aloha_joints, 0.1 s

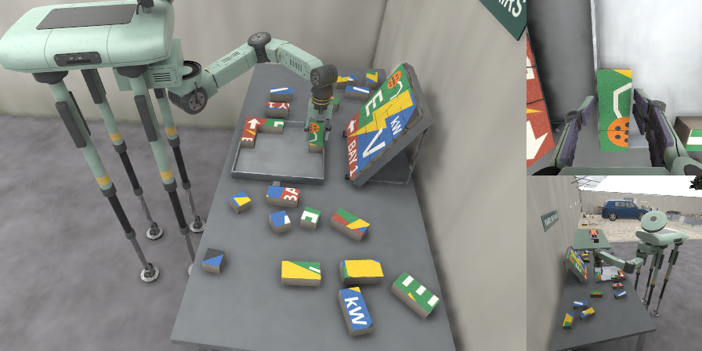R joints -38 102 83 104 77 94 37, 695 -132 54, 0 0 -100, -97 25 0, 61. Torso joints 572. Base. Camera 373 -1123 858, 8 70 -71, 99 -13 -2
[-0.656, 1.779, 1.450, 1.814, 1.338, 1.635, 0.649, 0.51, 0.572, 0.000, 0.000, 0.000]

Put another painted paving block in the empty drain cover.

[-0.655, 1.787, 1.441, 1.808, 1.328, 1.644, 0.651, 0.51, 0.572, 0.000, 0.000, 0.000]
